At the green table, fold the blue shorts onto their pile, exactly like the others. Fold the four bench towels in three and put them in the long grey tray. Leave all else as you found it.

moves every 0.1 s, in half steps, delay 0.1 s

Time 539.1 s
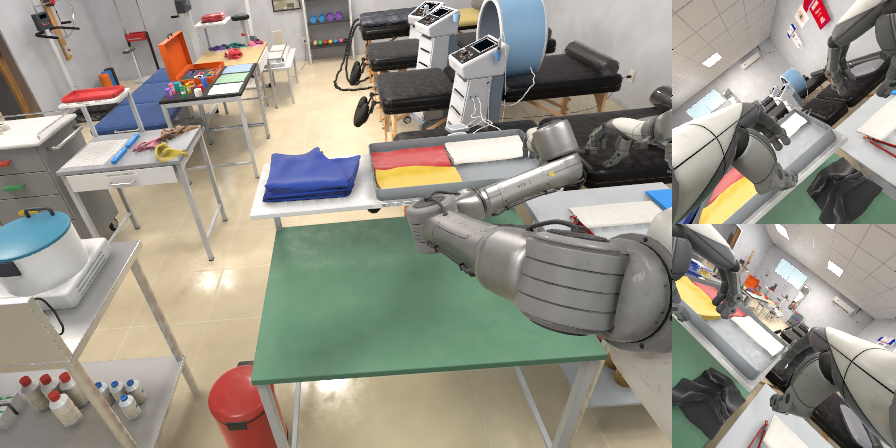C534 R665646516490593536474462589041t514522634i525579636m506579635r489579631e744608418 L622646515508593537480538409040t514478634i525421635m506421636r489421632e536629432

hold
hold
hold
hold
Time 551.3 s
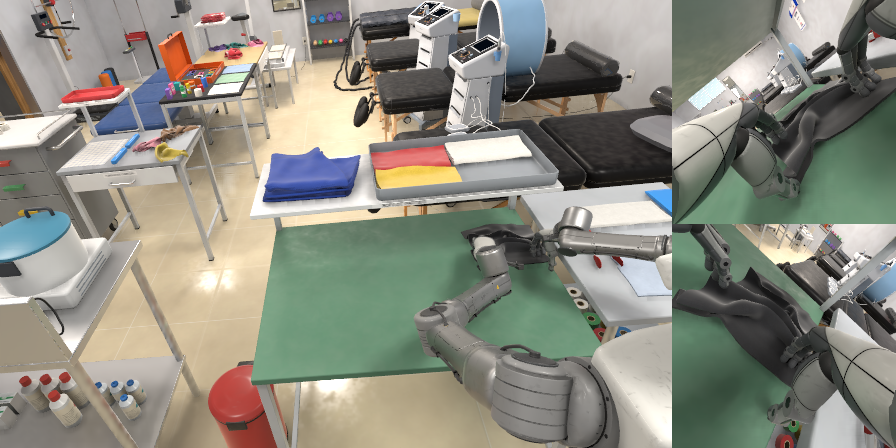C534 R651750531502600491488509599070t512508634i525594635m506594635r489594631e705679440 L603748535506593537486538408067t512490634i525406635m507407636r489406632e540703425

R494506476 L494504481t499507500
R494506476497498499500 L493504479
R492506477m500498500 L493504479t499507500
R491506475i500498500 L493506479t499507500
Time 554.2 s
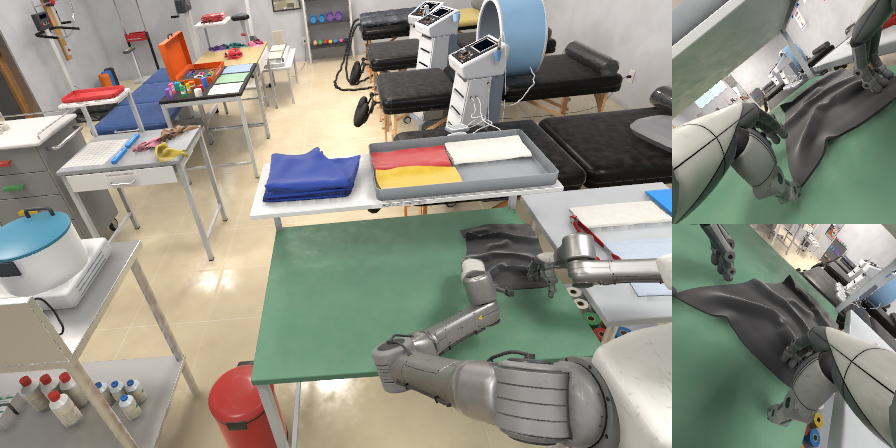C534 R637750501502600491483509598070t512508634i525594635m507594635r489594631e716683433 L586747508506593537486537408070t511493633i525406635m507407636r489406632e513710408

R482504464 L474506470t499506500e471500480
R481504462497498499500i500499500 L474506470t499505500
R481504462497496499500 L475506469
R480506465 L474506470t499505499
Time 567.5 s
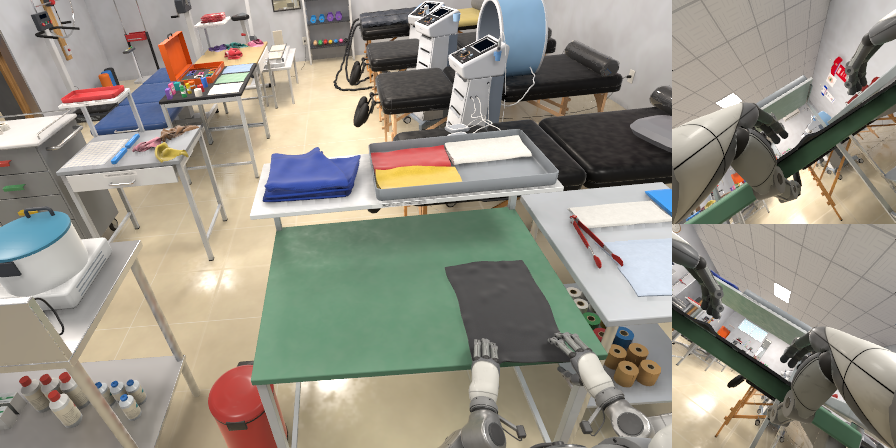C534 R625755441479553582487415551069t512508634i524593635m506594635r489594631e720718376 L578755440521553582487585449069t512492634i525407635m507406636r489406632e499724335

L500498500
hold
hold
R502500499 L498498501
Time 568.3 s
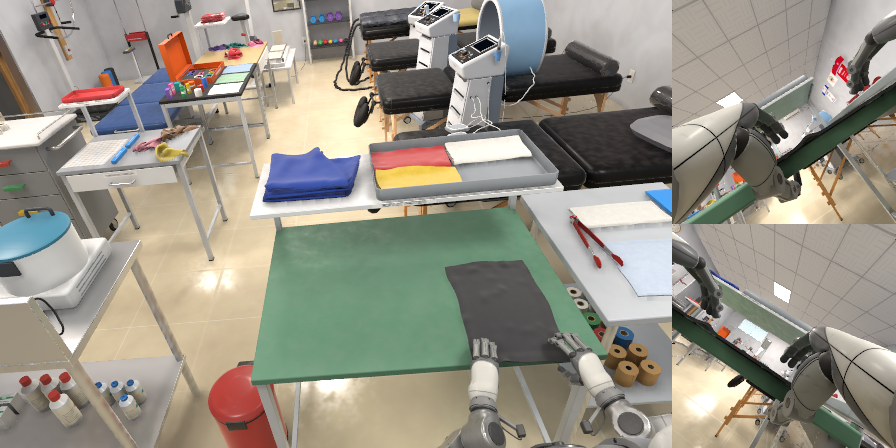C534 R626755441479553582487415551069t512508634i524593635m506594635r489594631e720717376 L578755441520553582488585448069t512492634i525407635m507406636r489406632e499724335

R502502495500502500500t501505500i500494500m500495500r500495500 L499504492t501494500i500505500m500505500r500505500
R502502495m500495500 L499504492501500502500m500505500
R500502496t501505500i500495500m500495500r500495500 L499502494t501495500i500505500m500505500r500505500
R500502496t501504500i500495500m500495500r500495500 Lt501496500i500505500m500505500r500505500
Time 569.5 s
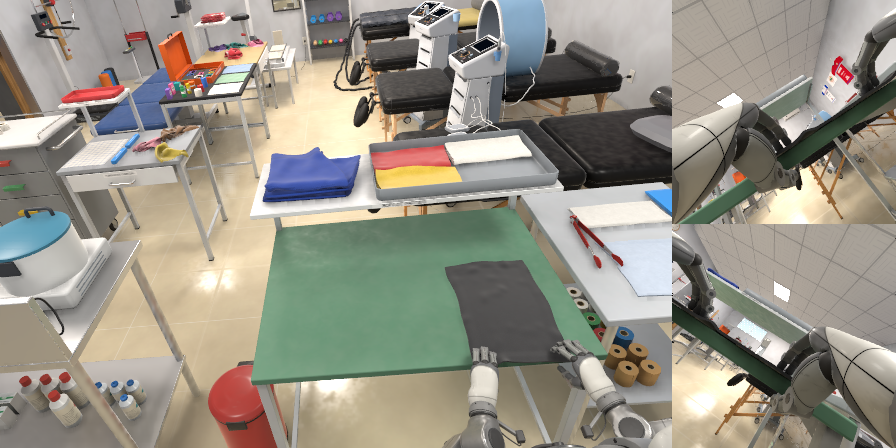C534 R626757439480553582487415552036t514523634i524575635m506576636r489576631e720719374 L577757438520553582487585448035t514476634i525425636m507425636r489425632e499724334

R502498495t501503500m500494500r500495500 L499498494t501495500i500506500m500507499r500506500
R502498495t501503501i500495500m500494500r500495500 Lt501495500i500506500m500507499r500506500
R502498495t501503500i500494499m500493499r500495500 L498498496t501495500i499507500m500508499r500506500
R500496496t501504500i500494500m500492499r500494500 L499498494t501495500i499508499m500502499r500506499
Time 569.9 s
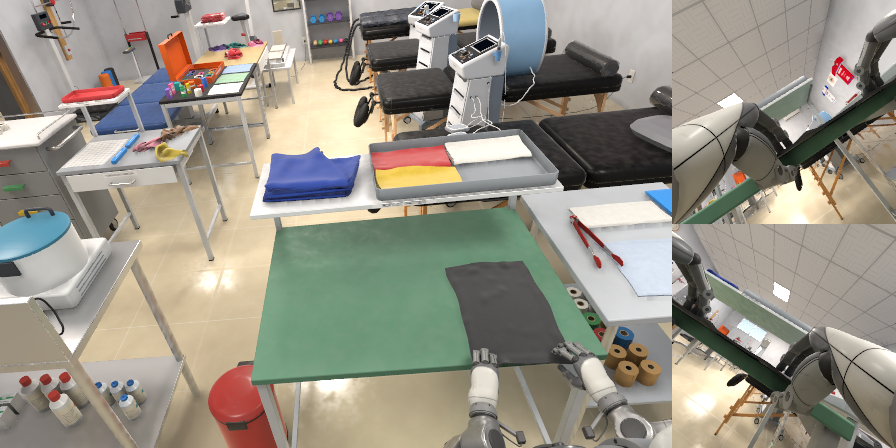C534 R626756438480553582487415551029t515527634i525572636m506572636r489570632e720719374 L577756438520553583487585449025t515470634i525429636m507429637r489432632e498724333

R500496496t501505500i500494500m500492499r500494500 L499498494t501496500i499509499r500507499
R502496495i500494500m500499499r500494500 L498496496t501495500i500507499r500506499
R502496495t501504500i500492499r500493499 L498496496t501496500i500503499r500506500
R503494497t501504500i500492499r500493499 L499494494t501496500r500506500
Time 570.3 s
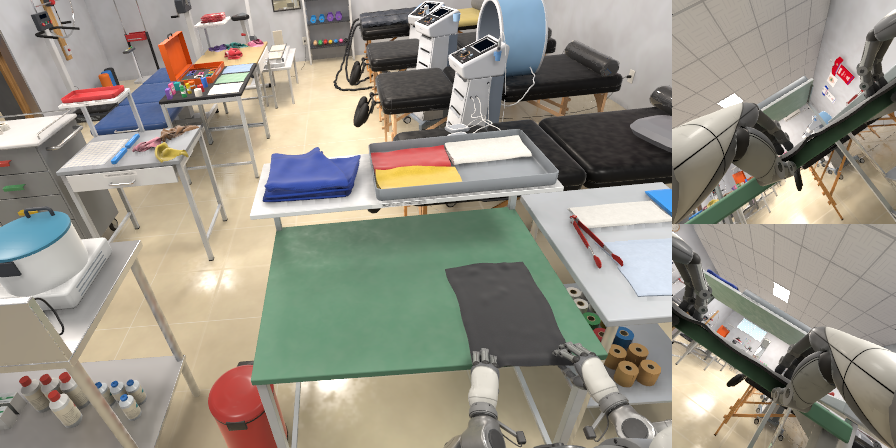C534 R626755437480553582487415551019t516532634i525566636m506569636r489564632e721719374 L576755437520553583487585449016t516464634i525433636m507430635r489437632e498724332

R503494497t501504500i500492499r500493499 L499494494t501496500r500507499
R502494495t501504500i499492499r500493499e501494506 L498494496t501496500r500508499
R502494495t501504500i499492499r500493499 L500494496t501496500r500508499
Rt501504500i499492499r500493499 Lt501496500r500508499
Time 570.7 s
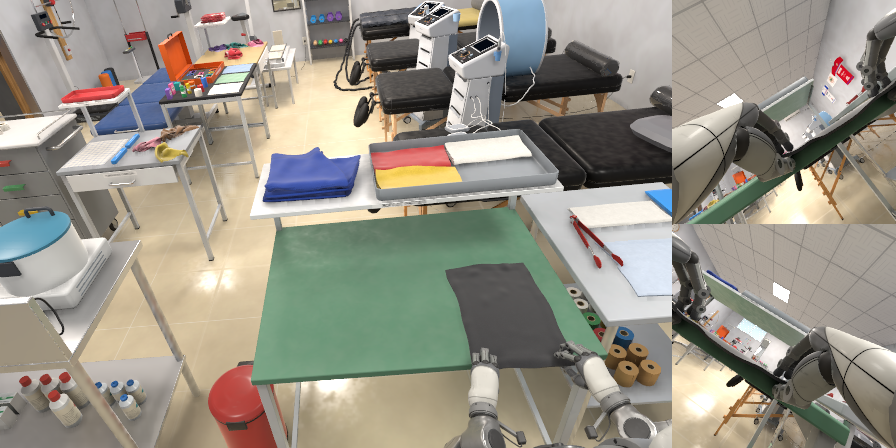C534 R627754437479553582487415551011t516538634i525560636m506569635r489558632e721718374 L576754436520553582487585449011t517459634i525434636m507430635r488443633e497724332

Rt501504500i500492499r500494499 L501498497t501496500
Rt501504500i500492498 Lt501496500r500503498
Rt501504500i499497499r500495499 Lt501496500
Rt501505500 Lt501496500
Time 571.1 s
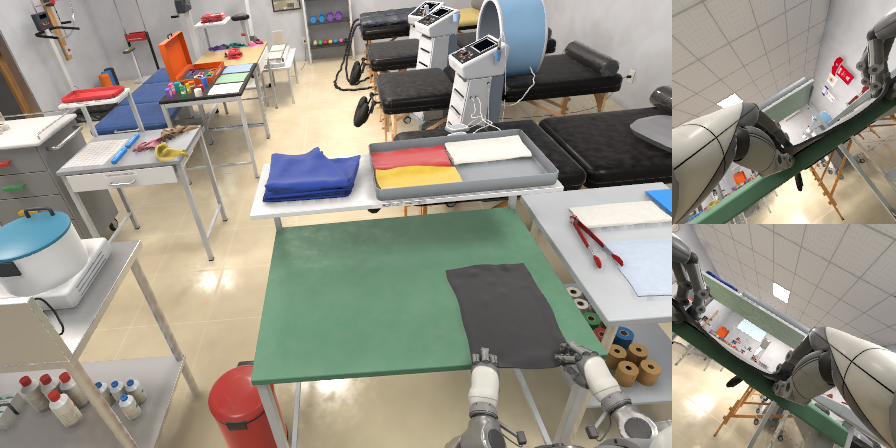C534 R627753437479553582487415551006t517540635i526556636m506569635r489555633e721717374 L576754436520553582487585449006t518454634i525434636m507430635r488444632e497724332

Rt501506500r500497499 Lt501496500
R500502500t501507499 Lt501488495i499508497m499505498r501495499
Rt501510497i499492497m500497499r500499498 Lt503475488i498516495m499509497
Rt503524490i496484493m500493497 Lt504467481i497522492m499511496
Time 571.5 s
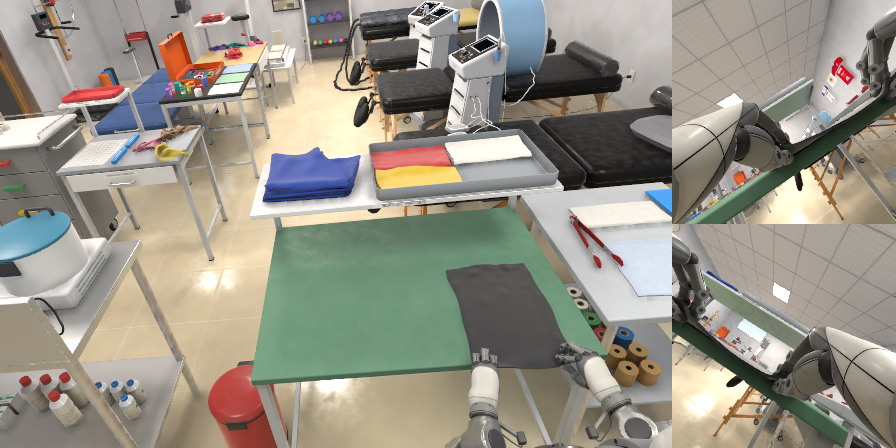C534 R627753436480553582487415551005t517541636i525556636m506569635r489556633e721718374 L576754436520553582487585448000t519450634i525435635m506435634r489440631e497724332

Rt505536482i494477489m500489496r500497498 Lt503472485i497519493m500506498r500501499
Rt505539480i494476489r500494497 Lt502478489i497515494m500503499r500504499
Rt505539480 Lt501484493i497512496m500502500r500502499
Rt505537480 Lt501489495i498509497m501500500
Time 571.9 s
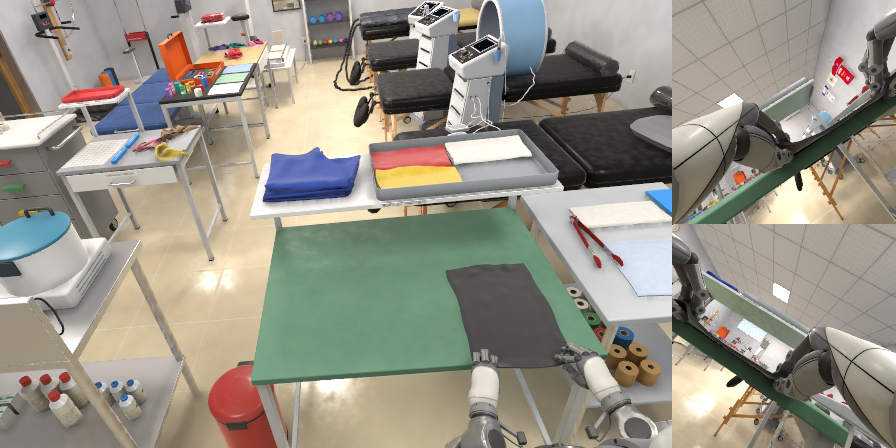C534 R627753436479553582487415551000t517544635i526556636m506559632r488555631e721718374 L576754436520553582487585448000t519449633i526435636m506436634r489442630e497724332

Rt505537480 Lt500495498i498506498m501499501r500499501
Rt505537481 L500498500t500497499i498505499m500498501r500498501
R502498499t505537481 L500496500t500496499r500499500
R502496499t505537481 L499492498
R502494499498500501500t505537481m500498499 L499490498498500501500t500495498i499506498
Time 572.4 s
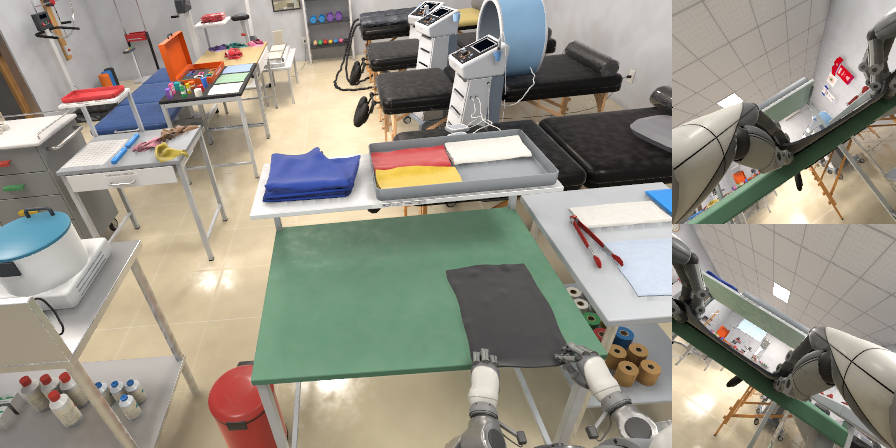C534 R627753436479553582487415552000t517544635i526556636m506560632r488554631e721717374 L576753436520553582487585448000t518451634i525435636m506434635r489440631e497723331

R502490499t505537481 L499490498t500495498m500501500
R501490497497500499500t505537481 L501490497t500495498r500499500
R501490497t505537481 L501490497498500501500t500494498i499506498
R501490497t505537481 L499490498t500492498i499507498
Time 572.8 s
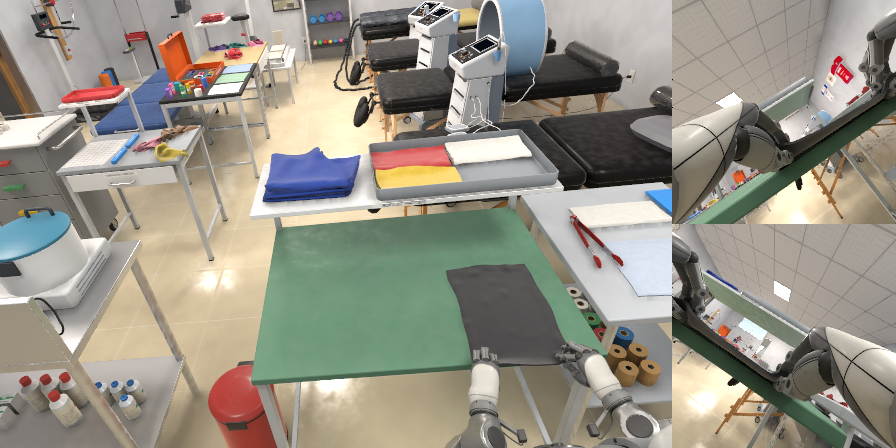C534 R627751436480555581487416553000t517544635i526556636m507560632r488551629e722717374 L576751436520555581487584447000t518451634i525435636m506435635r489440631e496723331

R501490497498500501500t505537481 L499490498t501491497m500501499
R501490497497500499500t505537481 L499490498498500501500t501490496i498509497
R502492499t505537481 L499490498t501489496i498510497m500502499
R502494499t505537481 L499492498t501488495
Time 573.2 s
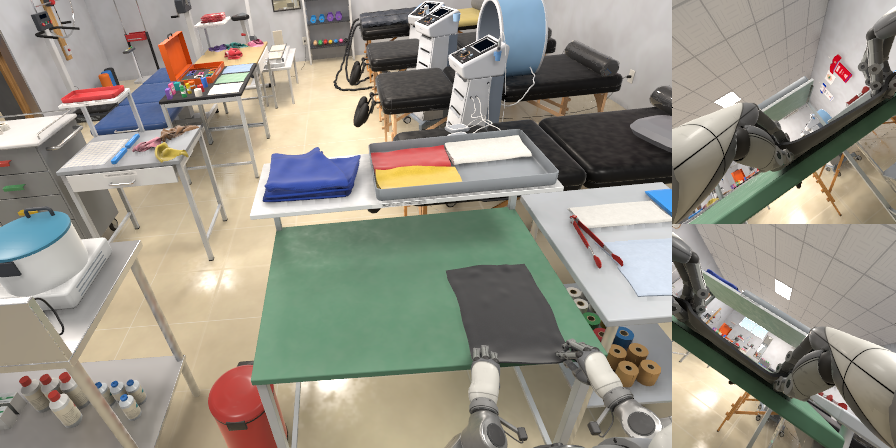C534 R627750436480556580486417554000t517544635i526556636m507560632r488550629e723716375 L576750436519556581486583446000t519450634i525435636m506435634r489439631e496723330

Rt505537481 Lt501487494i498511496m500503499
R501496497t505537481 Lt501486494i498512496
Rt505537481 Lt501485494r500501500
R502498499t505537481 Lt501484493i498512496m500503499
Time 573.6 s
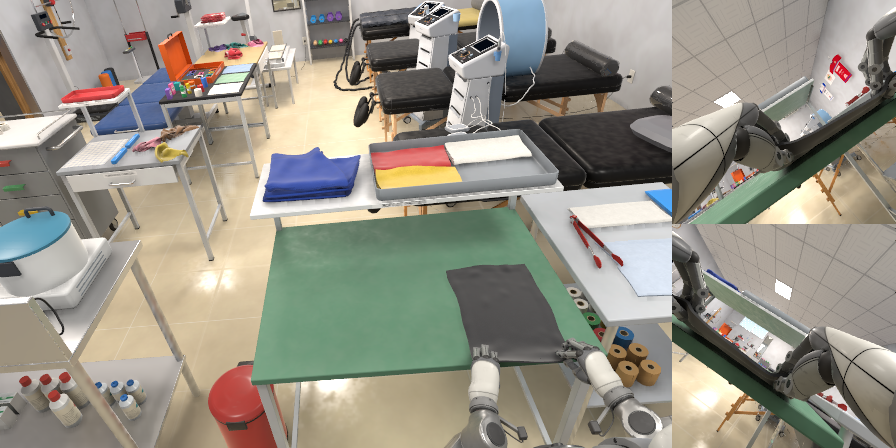C534 R627749436480556581486417554000t517544635i526556636m507560632r488550629e723716375 L576749436519556581486583446000t519449634i525435636m506436634r489440631e495723330

Rt505537481 Lt502483493i498513496
Rt505537481 Lt502482492i498514495r500501500
R502496499498500501500t505537481 L500494500498500501500t502481492m500504499
R501486502495500498500t505537481 L501486502494500501500t502479490i498515494r500501500
R500474504490502498500t505537481 L501474506490498502500t502478490m500504498r500502500
R500460509483502497500t505537481e508478518 L501458508484498503500t502477489i497516494e494490511
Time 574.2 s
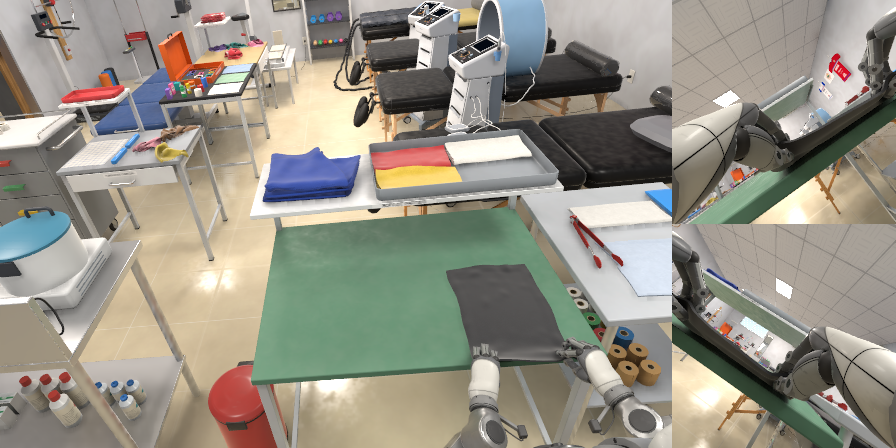C534 R627748437480558579486419556000t517544635i526556636m507560632r488550629e724715375 L576748436519558579486581443000t519449634i526435636m506436634r489441631e495722330

R500448511479502496500t505537481i492475488e511470524 L501446508480498504500t502477489i497517494m500505498r500502499e486482524
R500442509478502495500t505537481e510468526 L501440508478498505500t503476488e481472537
R501442506478502495500t505537481m499497499e505470526 L501440508478496505500t503475487i496518493e480464548
R501438506478502495500t505537481e502466530 L501440506478496505500t503474487m500506498e480454557
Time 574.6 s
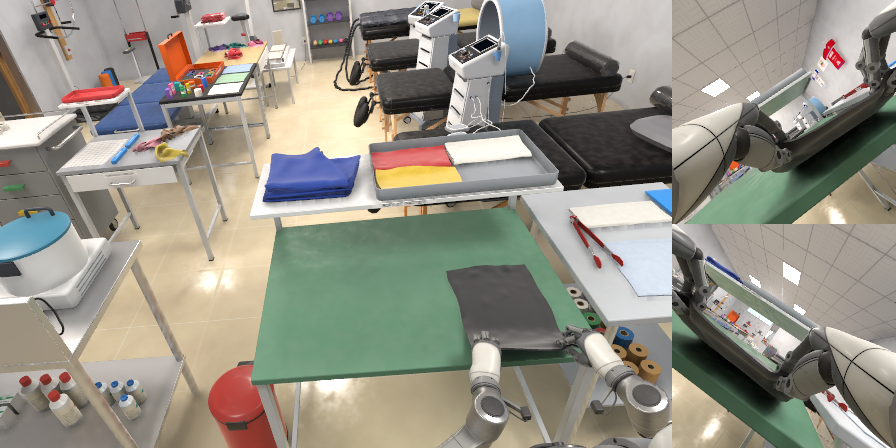C534 R627738439483570569484429568000t518545635i527556636m507560632r489550629e726708381 L576737439516570570484572432000t519449633i526436636m506436634r489444630e491717338

R500436504478502495500t505537481e497464532 L502440504476496506500t503473486i496519492m500506497
R499436503478502495500t505537481e493464534 L501436502476498506500t503472485r500501500
R500436500480504494500t505537481e492462536 L500434500478498505500t503471485i497520492
R501432497480504494500t505537481e488458538 L501432497478498505500t503470484m500507497
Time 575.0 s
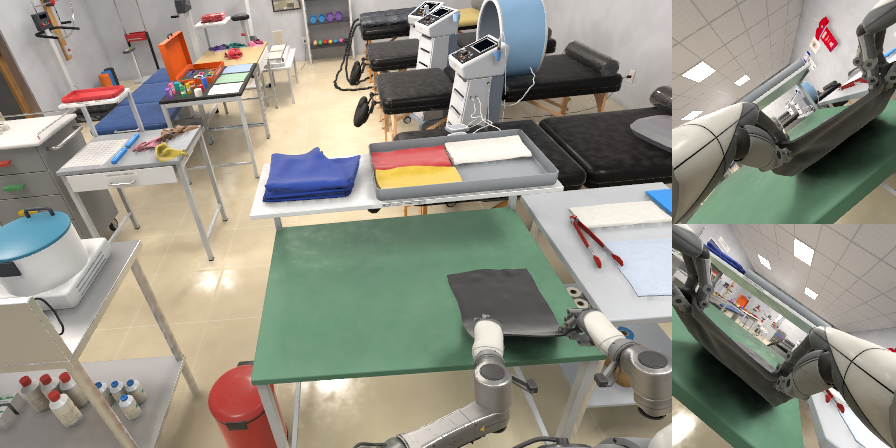C534 R627725440487581557483442580000t518545635i527556636m506560632r489550629e725701387 L576725439512581557483559421000t519448633i526436636m506436634r489444630e487705350

R500430496480502494500t505537481e488456538 L503430497478496505500t504470483i496521491
R499428494480502496500t505537481m500496499e489452540 L502428495480496504500t504469482i495522491m500508497
R501428493480504496500t505537480 L503428492480498504500t504469482
R502424490479504496500t505537480 L502424490480498504500t504469482
